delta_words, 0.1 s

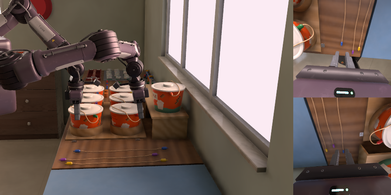R -16 473 1361, 13 99 2, -11 0 99, 20. L -285 474 1329, 0 100 0, 12 0 -99, 20. Base. Camera 644, 1 28 96, 100 -2 0

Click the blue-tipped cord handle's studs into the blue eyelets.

R right 34 down 31 away 5 tipaway 0 L right 1 down 32 away 2 B500500500
